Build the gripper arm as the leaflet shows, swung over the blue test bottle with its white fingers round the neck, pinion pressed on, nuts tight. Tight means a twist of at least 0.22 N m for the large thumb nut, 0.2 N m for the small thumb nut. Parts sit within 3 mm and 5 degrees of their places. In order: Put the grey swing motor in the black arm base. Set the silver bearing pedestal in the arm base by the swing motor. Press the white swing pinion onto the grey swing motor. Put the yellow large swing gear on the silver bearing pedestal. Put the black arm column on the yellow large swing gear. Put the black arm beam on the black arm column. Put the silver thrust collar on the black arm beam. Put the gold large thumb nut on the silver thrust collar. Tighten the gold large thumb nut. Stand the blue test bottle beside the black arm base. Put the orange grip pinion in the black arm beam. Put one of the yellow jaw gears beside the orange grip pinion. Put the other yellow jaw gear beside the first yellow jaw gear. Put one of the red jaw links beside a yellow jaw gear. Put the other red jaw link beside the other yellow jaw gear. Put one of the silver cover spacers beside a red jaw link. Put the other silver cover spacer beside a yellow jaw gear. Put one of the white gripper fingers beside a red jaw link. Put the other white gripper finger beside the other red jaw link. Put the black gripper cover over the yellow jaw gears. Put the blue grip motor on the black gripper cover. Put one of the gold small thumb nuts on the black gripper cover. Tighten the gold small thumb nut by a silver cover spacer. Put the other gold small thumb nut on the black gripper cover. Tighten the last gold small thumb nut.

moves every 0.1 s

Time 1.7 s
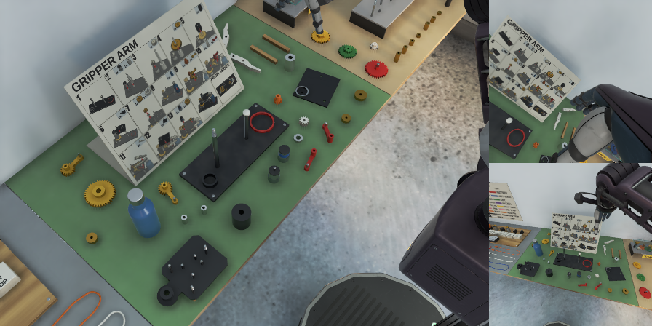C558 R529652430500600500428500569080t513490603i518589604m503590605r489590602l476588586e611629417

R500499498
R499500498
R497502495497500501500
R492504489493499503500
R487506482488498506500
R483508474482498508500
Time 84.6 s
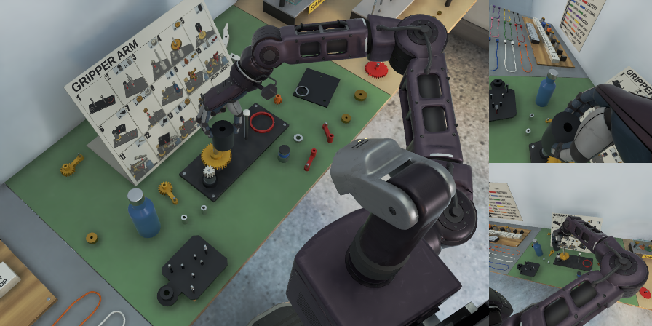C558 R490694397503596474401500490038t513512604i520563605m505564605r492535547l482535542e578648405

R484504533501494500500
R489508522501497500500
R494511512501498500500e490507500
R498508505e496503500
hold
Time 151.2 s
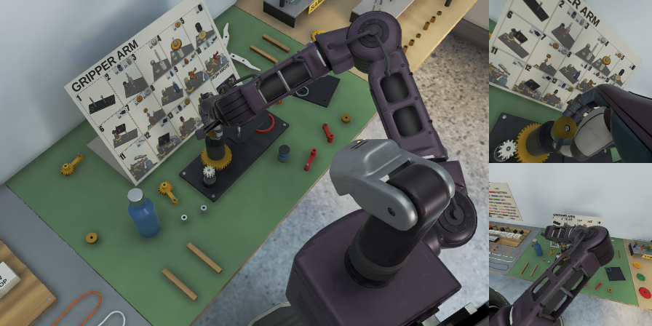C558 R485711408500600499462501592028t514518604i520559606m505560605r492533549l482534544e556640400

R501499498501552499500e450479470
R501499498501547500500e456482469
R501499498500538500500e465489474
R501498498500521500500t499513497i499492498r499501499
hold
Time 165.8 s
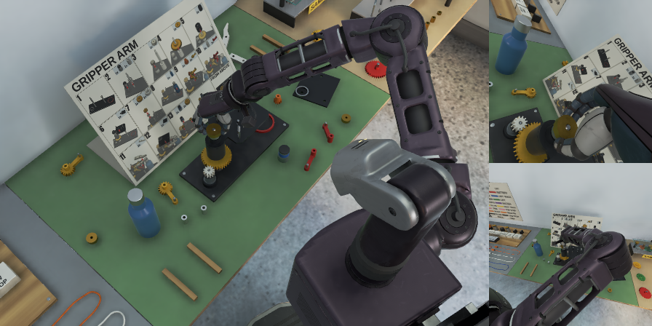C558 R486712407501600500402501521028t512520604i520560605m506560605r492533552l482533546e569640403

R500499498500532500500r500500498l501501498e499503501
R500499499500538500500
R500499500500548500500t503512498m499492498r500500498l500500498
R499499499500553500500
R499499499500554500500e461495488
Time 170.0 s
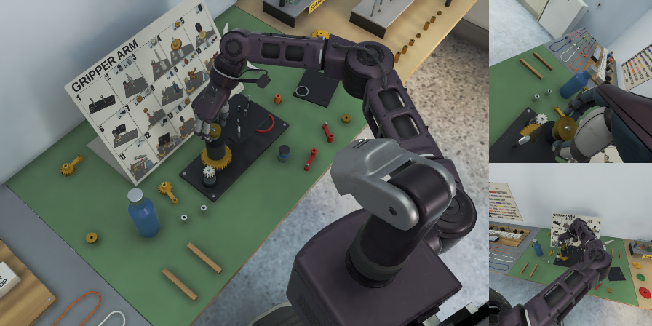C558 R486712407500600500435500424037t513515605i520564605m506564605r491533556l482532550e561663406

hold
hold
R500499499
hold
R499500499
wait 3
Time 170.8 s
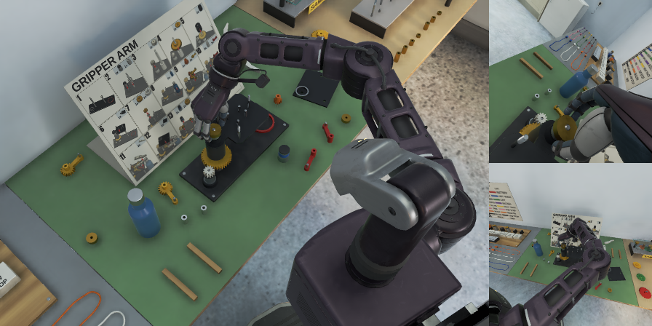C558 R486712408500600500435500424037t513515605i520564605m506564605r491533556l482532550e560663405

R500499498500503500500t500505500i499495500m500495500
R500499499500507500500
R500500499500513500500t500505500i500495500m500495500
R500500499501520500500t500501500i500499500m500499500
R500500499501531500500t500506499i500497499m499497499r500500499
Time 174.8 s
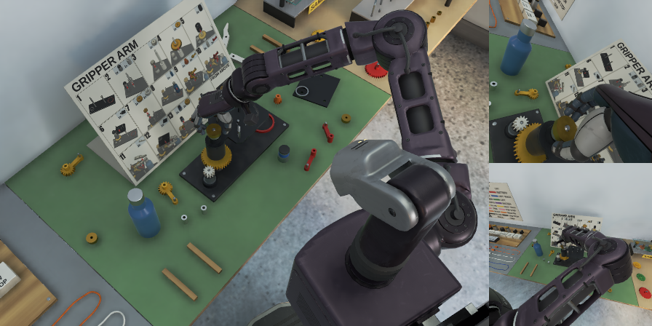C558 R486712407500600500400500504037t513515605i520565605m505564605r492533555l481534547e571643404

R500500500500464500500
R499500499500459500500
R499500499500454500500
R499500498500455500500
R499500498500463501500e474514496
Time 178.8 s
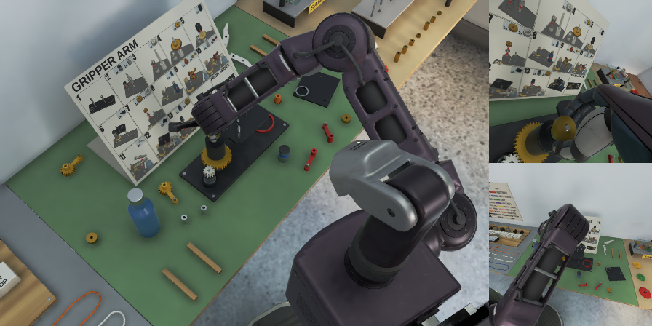C558 R486712407501600500492500600036t513515605i520563605m505564605r492534548l482535543e543632391

R500499499500451500500r500499502l500499501
R500499500500450501500r500499505l500498504
R500500498500449501500l501498505
R500500498500450501500l500500502e537513514
R500499499500454500500r500500502l500500501
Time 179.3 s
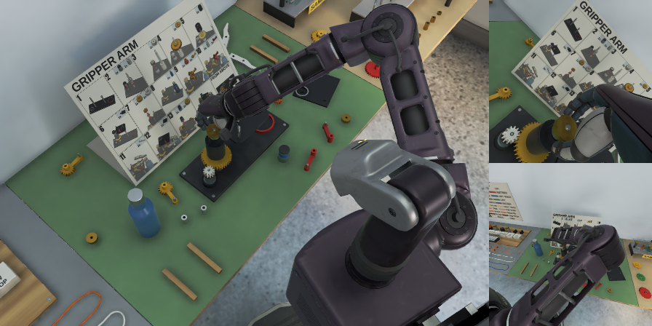C558 R486712407501600500416501554036t512515605i520564605m505564605r492533552l482533547e564637401

R500499500499460500500r500500502l500500501
R499499499499464501500e512512506
R499499499500466501500l500500501
R500499500500467501500r500500501l500500501
R500500500500466500500l500500501
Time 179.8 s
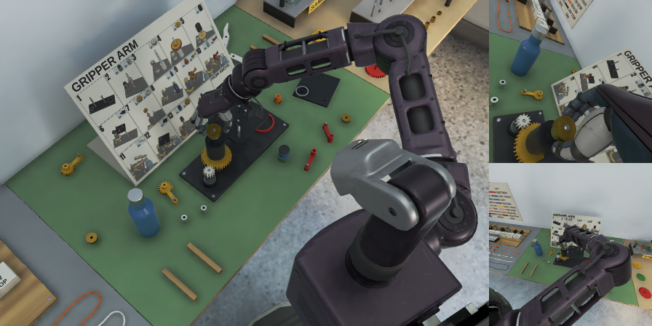C558 R486712408500600500400500491036t512515605i520564605m505564605r492533555l482533549e572647405

R499501499500460500500l501500501
R499500499500454500500
R499500498500455501500
R499500498500461501500e472514496
R500500498501475500500
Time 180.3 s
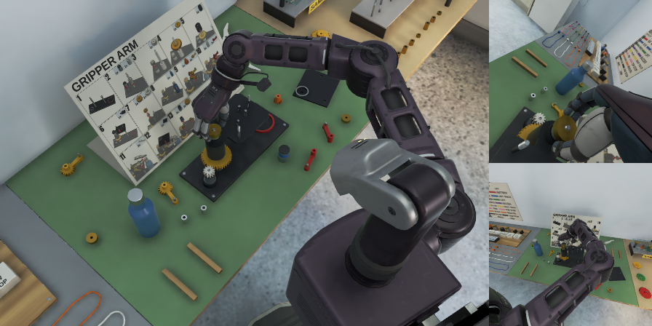C558 R486712408500600499432499427036t512515605i520564605m505564605r492533555l482533549e563663406

R500499498501490500500
hold
hold
R499500500500503500500t500504500i499496500m500497500
R499500499500507500500t500505500i499495500m500495500
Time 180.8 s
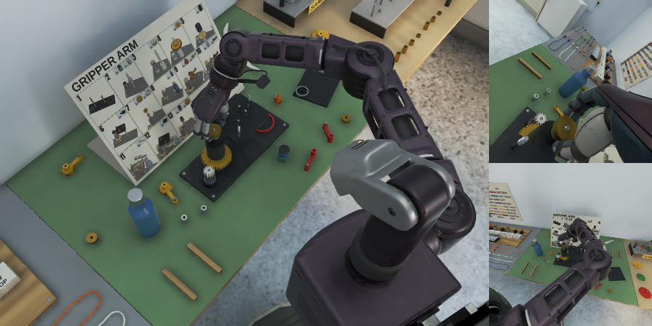C558 R486712408500600499433499426033t512516605i520562605m505562605r492533555l482533549e561663406

R500500499501514500500t500505500i500495500
R500499499501521500500t501500500i501500500m500495500
R500499499500531500500t501504499i500499499m500498499
R500499499500539500500t501509498i499496499m500496498r500501499l500500499e522477501
R500499499500541500500t501514497i499493499m499493498r500500497l500500498e514463497
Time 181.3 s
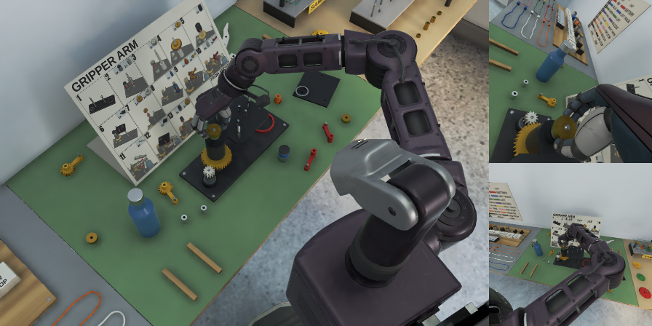C558 R486712408500600500405500470029t512519604i520560605m505561605r492534554l482533549e570657407

R500499499500539500500
R499499499500537500500i499493499m500492498r500500498l501500498
R500499499500534500500r500500498l501500498
R500499498500531500500r500500498e490476491
R500499498500531500500r500500498l500500498e497499499
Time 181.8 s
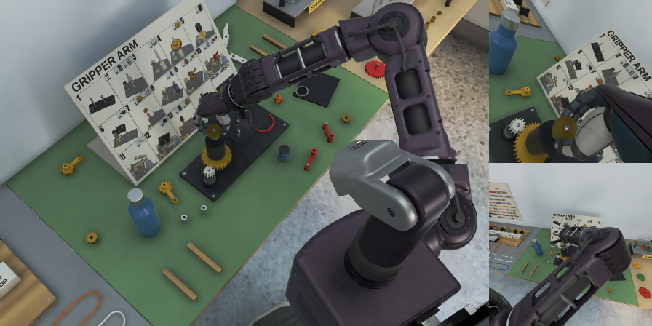C558 R486712407501600500405500531028t511519604i521560605m505560605r492533551l483533546e568637402

R500499499500537500500
R500499499500546500500t504512497r500500498l500500498
R500499499500552500500
R500499499500554500500e463498490
R500499499500554500500e457495485
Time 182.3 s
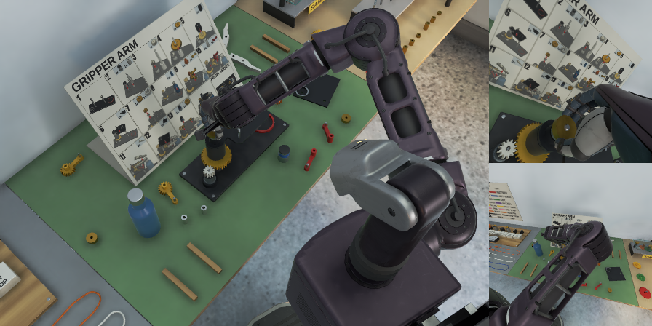C558 R486712408500600499463501593028t512519604i521560605m506560605r492533549l482533544e557639400

R500499499500554499500r500501499l500501499e452488476
R500499498500550499500e452483469
R498499498501542499500t507513497m499495498e460488471
R498499498501528500500e474495481
R499499499500513500500t510513497i498493498r499501499l500501500
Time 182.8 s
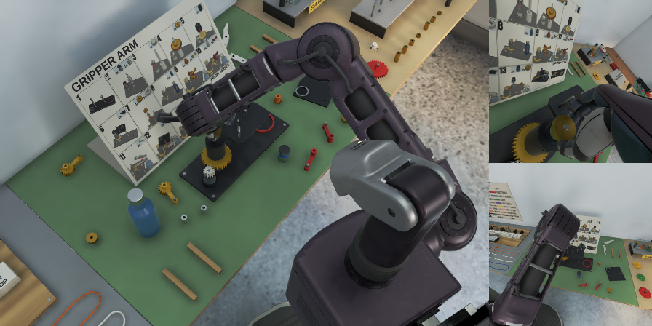C558 R486712407500600500533499594026t508520604i521560605m505558605r492534548l482534543e537633388

R499499499
Rt511513498
Rt511512498r500501500
R498499499500491501500t505506499i499496499m500498499
R498499500500475501500t499500500i501500500m500501500r500499500
R499499500499465500500t500497500i500502500m500502500r500499500
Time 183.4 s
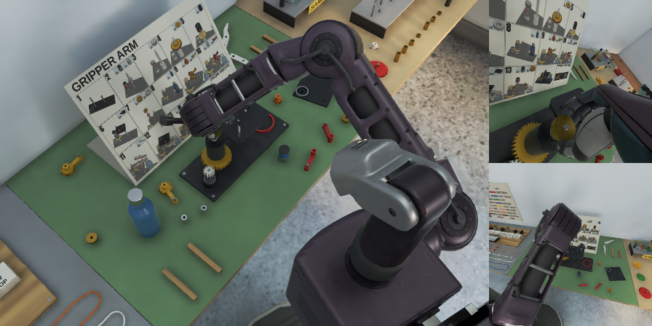C558 R486712408500600501518499598028t508519604i521560605m505558604r492535547l482535543e539632389

R499500499499462500500t499496500i500505500m500505500e533506522
R499501498499461500500e537513525
R500501499500461501500
R500500499500462501500t502498500m500502500r500500502l500500501
R500500499500462501500t503499500r500499505l500499503
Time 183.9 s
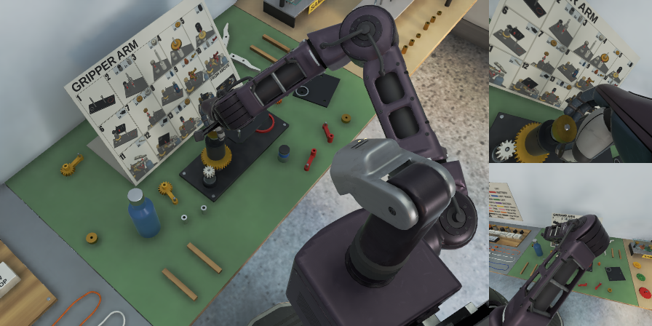C558 R486712408500600500450500586037t508515604i521565605m505564604r492534548l482535543e556635398

R500500499500472501500t504499500i499500500r500499504
R500500499500487500500m501501500l500499504
Rm501501500r500500502
Rt501500501m500501501l501499503
Ri500499500m500500501r500501503l501499503
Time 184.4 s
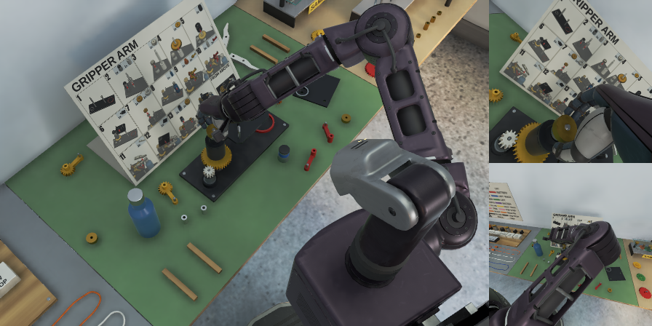C558 R486712408500600501429500571038t512514604i520565605m505565605r492533553l482533548e562636400

Rt501505500i500495500m500496500
Rm500495500r500500502l500500501
Rt501505500i500495500m500495500
Rt500504500i500501500m500495500
Rt500499500i500501500m500498500
Rt501513497i499493499m500494498r500500499l500500499
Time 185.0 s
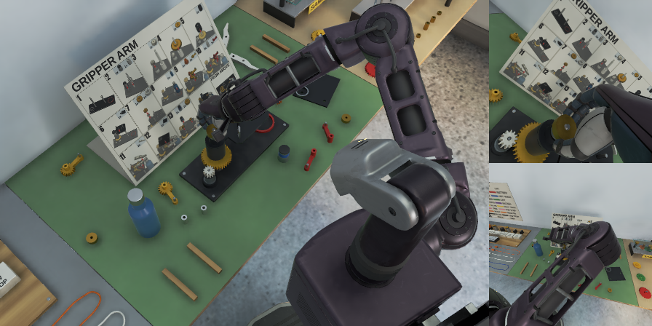C558 R486712408500600500430500571031t512517605i520562605m505560606r492533556l482533550e562636400

Rt502523493i499487497m500490496r500500497l501500498
Rt501516496i499492498m500493497
Rt501518495i499491498m500492497l501500498
Rt502522494i498489498m499490497r500500498l501500498
Rt502523492i498488497m499489496r500500498
Rt502525492i498487497m500488496r500500498l500500498
Rr500500498l500500498
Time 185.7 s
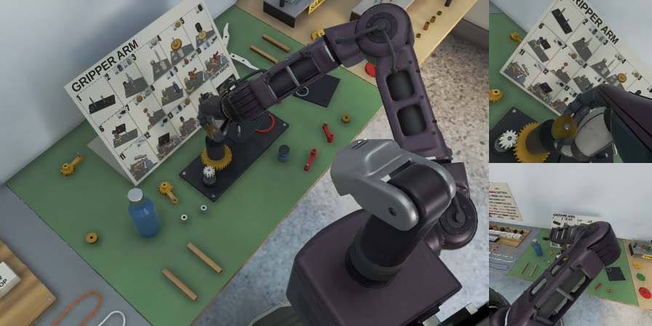C558 R486712408500600500430500571027t513520604i520560605m505559605r492533551l483533546e562636400

R500499499500504500500t502524492r500500498l500500498e497497498
R500499499500511500500e492496496
R499499498500515500500r500501498l500501499
R500499499500516500500t504526491i498486496m499487495l500501499
R500499499500512500500t506529489i498485495m499485494
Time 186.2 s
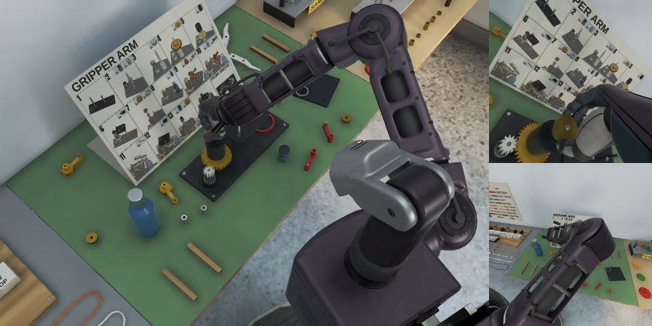C558 R486712407500600500444500583026t509520604i521559605m506559605r492534548l482534544e558636399

R500499499500506500500t508532487i497483495m499483493r499501499l500501499
Rt510534486i497483495
hold
Rr500501499l500501499
R501499500501505500500
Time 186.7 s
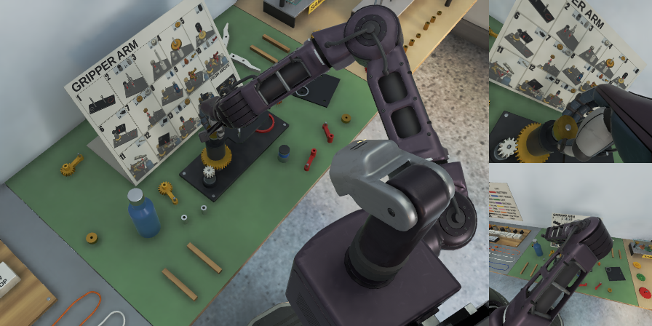C558 R485712407500600500449500586026t508520604i521559605m505559605r491535547l482535543e557636398

R501499500501512500500t511534486m499482493r500501499
R501499499500512499500
R500499499t512534485i497482494m499483493r500501500
hold
hold
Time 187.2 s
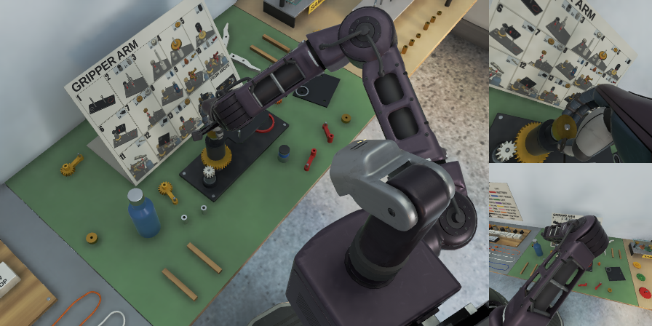C558 R486712408500600500459500591025t508520604i522559605m505558605r492536547l482535542e554636398

R500499499500507500500t513534485i496482494
R500499499500513500500
R499499499500511500500
Rt514534484e495497497
hold
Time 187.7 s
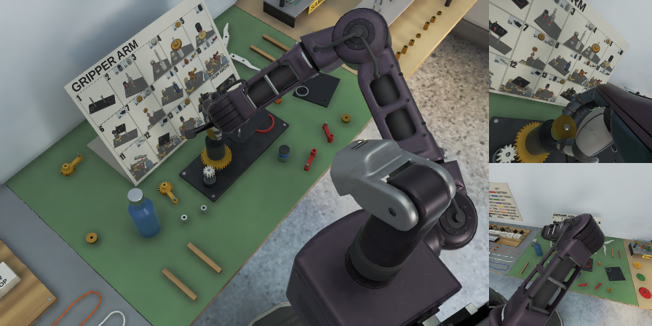C558 R486712408500600500471500596025t509520604i521559605m505558605r492536547l482535542e552636397

hold
R499499499500507500500
R499499499500513500500
R499499498501511500500
hold
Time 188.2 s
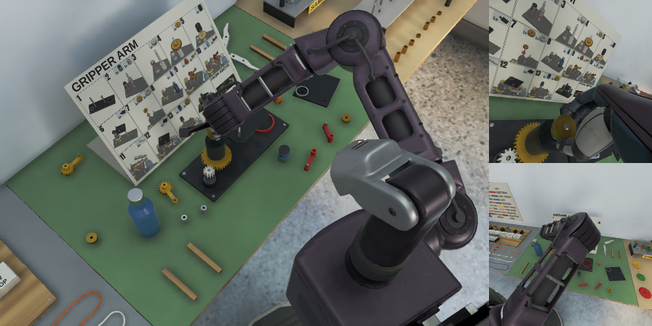C558 R486712408500600501482499598025t510520604i521559605m505558605r492536547l482535542e549636396

Rt515535484
hold
R499499499500502500500
R499499499500508500500
R499499499500513500500
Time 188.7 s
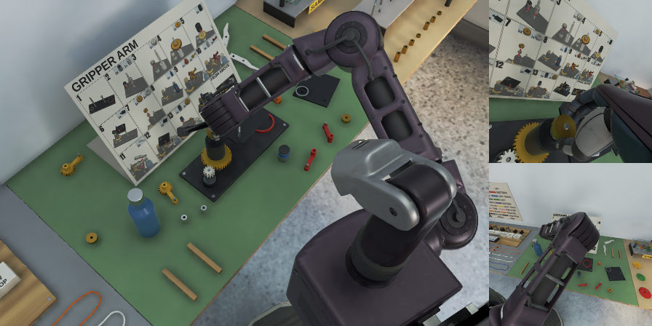C558 R486712408500600500489500599025t511520604i521559605m505558605r492536547l482535542e548636395

R499499499500510500500
hold
hold
R499499499500506500500
R498499499500511500500t515535484i496481494m499484494
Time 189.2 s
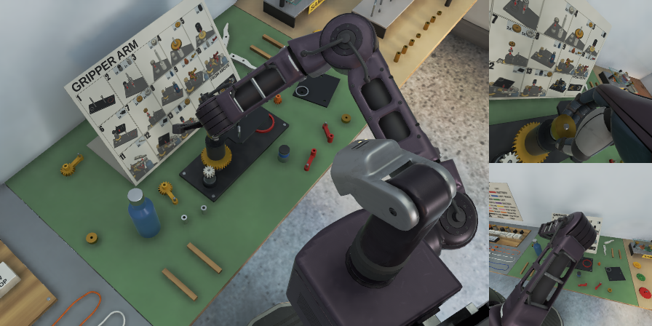C558 R486712408500600500498500600025t511520604i521559605m505557605r492536547l482535542e546636395

hold
R497499499500504500500
Rt516535483i497480493m500487494
hold
Re497497497
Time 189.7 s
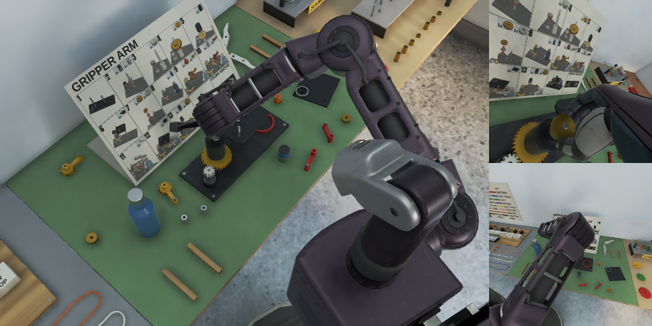C558 R486712408500600500503500600024t511520604i520559605m504556604r492536547l482535542e545637394

R497500499500506500500e492494493
R497499499500510500500e488492490
R497499499500508500500
hold
hold
Rt509519495i498489498m500494498
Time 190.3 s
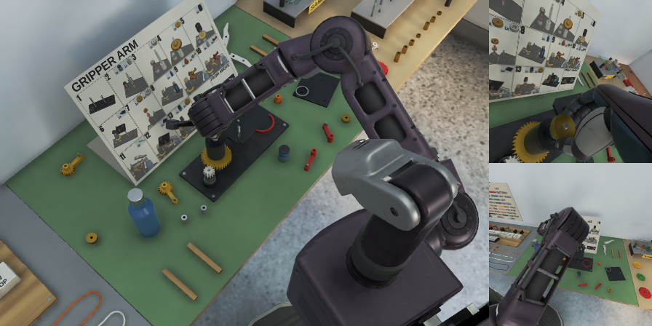C558 R486712408500600500512500599024t511520604i520559605m504556604r492536547l482535542e542634391

Rt499500500i500499500m500500501
Rt500498500i500502500m500502500
Rt502496500i500504500m500504500
Rt504492500i500508500m500508500r500500501l500500501
Rt504493500i500506500m501508500r500497503l501497503
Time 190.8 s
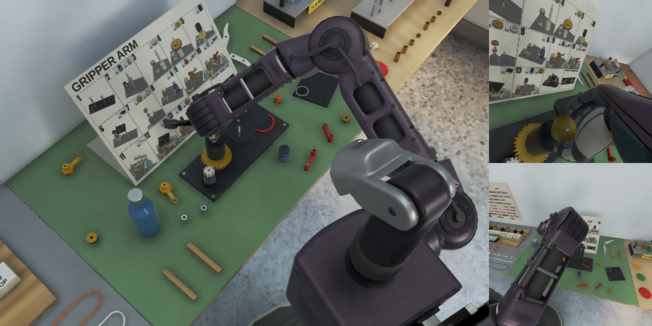C558 R486712408500600500512500599038t511513604i521565606m504563605r492536547l482535543e541634391

Rt503497500i499502500m501505500r500499504l500499503
Rt501501500i499499500m501501500r500498504l500498505
Rr500500505
Rl501499503
hold
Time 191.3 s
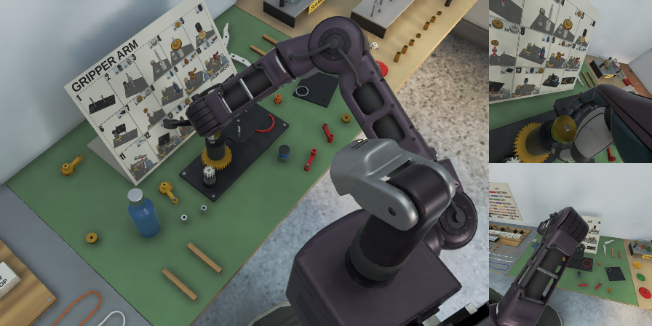C558 R486712408500600500513500599040t513513604i520566606m505566605r492534554l482532549e541634391

Rr500500502l501500501
Rl500500501
R499493498t500497500i500502500m500503500
R498481497500498500500
R493477491500494500500t500498500m500502500
R485483482500487500500
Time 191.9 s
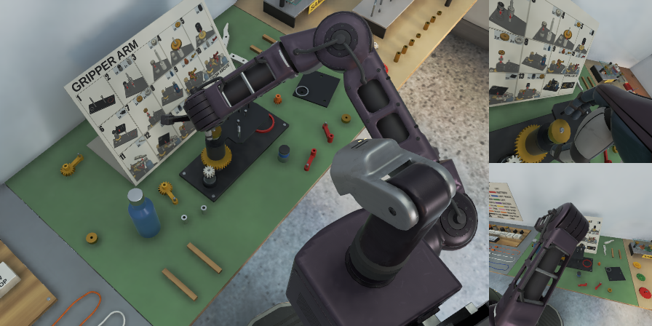C558 R484705405500600500506500600044t512511604i520567606m505568605r492534556l482532550e543631390

R478490476500480500500e494492491
R475495473500474500500
R475497472500472500500
R476499473500470500500
R477500474500470500500
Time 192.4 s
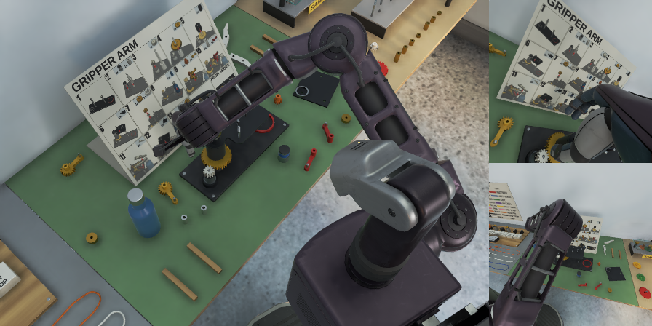C558 R471704392501600500458500591044t512511604i520567606m505568605r492534556l482532550e540630387

R478500475500470501500e499511506
R479500476500471501500e499513507
R478500476500470501500
R477500475500470500500
R476499474499470500500
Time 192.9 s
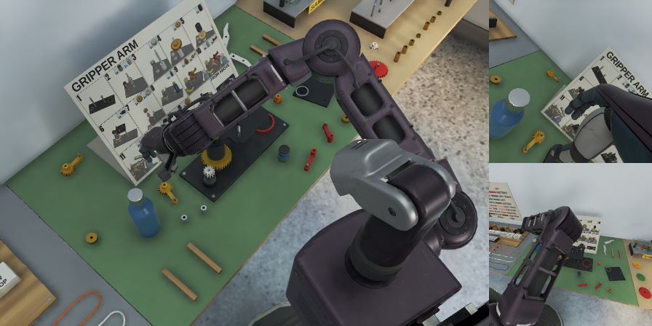C558 R459704379501600501416500555044t512511604i520567606m505568605r492534556l482532550e538635389

R476500473499472501500
R475500473500474501500
R478501476500479500500e486521499
R482501480500485500500e489524501
R489502487500492501500e493519501
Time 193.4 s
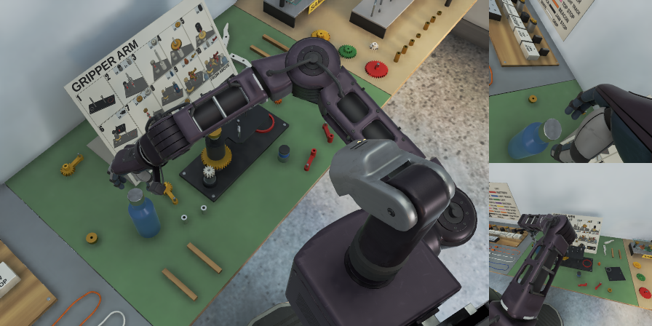C558 R447704367501600500402501519044t512511604i520567606m505568605r492534556l482532550e531644388

R495501493500497501500
hold
hold
hold
R500508500e500513504
R499516501e500522506
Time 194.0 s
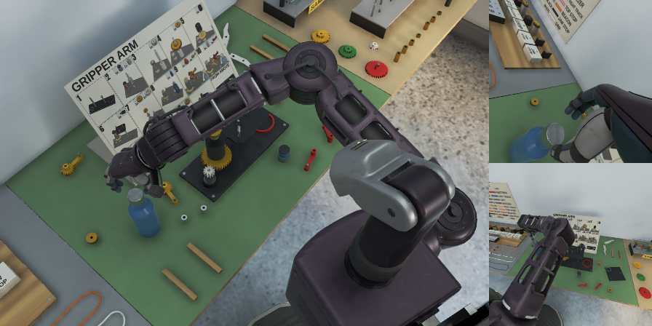C558 R446705366500600500402500518044t512511604i520567606m505568605r492534556l482532550e530648389

R499519501e498527505
R500518500e499525504
R500514499e501518503
R500510499e501513502
Re500508501
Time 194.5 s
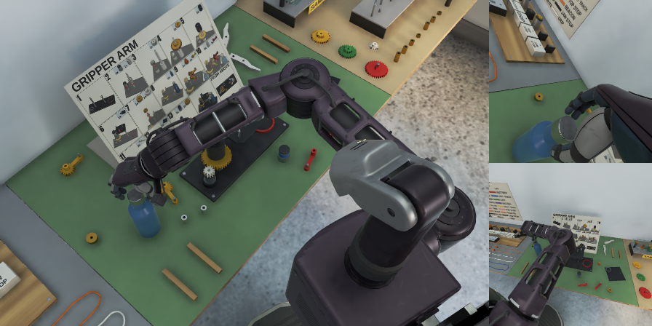C558 R446714366500600500402500518044t512511604i520567606m505568605r492534556l482532550e530659391

hold
hold
hold
Rt500505500i500495500m500495500
hold
Rt500505500i500495500m500495500
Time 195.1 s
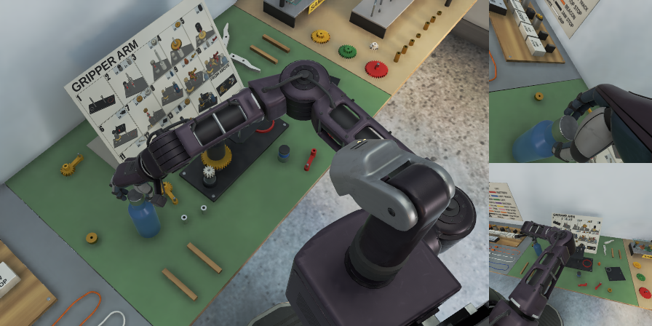C558 R446714366500600500402500518036t513515604i520563606m505564605r492534556l482532550e530660391

Rt500504500i500494500m500495500
Rt500504500i500494500m500495500
Rt500504500i500494499m500495500
Rt500504500i500498499m500495500
Rt500499500i500498500m499500500
Rt501511498i499493499m500496499r500500499l500500499
Rt502522494i499488497m500491496r500500497l501500498
Rt503530489i498484495m500487494
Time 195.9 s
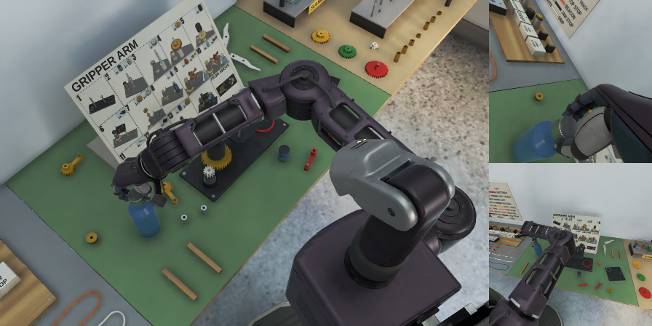C558 R446714366500600500402500518025t513519604i520557606m505557605r492534554l482532549e530660391

Rl501500498
Rt503529490i498483495m499486495r500500498l501500498
Rr500500498
Rr500500498l500500498
hold
Rt503529489r500500498l500500498
R501493499e501502501
R503480500e504499503
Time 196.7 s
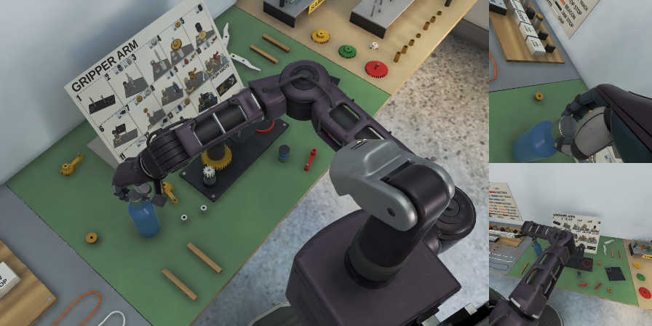C558 R446713366500600500402500518024t513520604i521557606m505557605r492534550l483532545e530660391

R509468502r500501498l500501499e509490506
R519459503
R529457505500501500500
R536460508e531471513
R541466511500501499500e538472514
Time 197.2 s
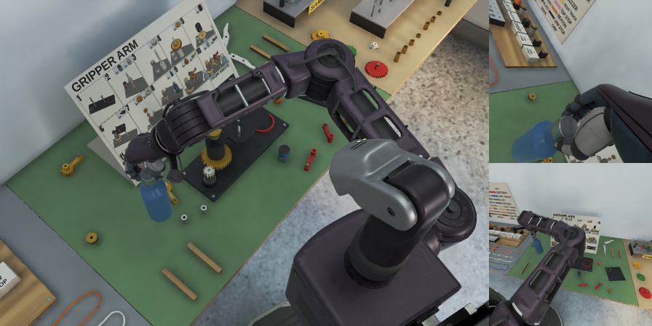C558 R457694369499600500402499519024t513520604i521557606m505557605r492535548l482533543e541650397

R546474514500501499500i497483494r499501499l500501500e544481515
R550484516500502499500e549490516
R552492518e553497515
R552497518499502499500e555501512
R552499518499502499500e556504508
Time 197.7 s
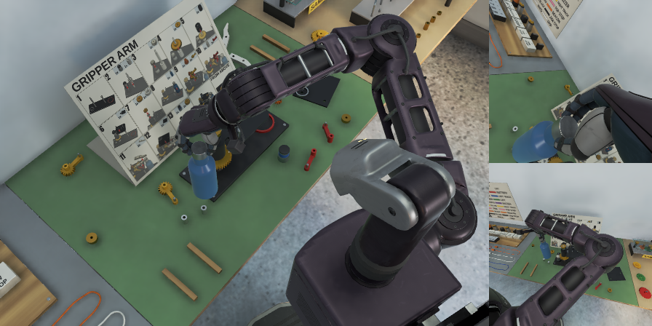C558 R484687378500600500402500522024t513520604i521557606m505557605r491535547l482534543e567646404

R553499519500502499500e559505504
R553499519500502499500e560505499
R551499519500502500500
R550499521500502499500
R547499526500502499500
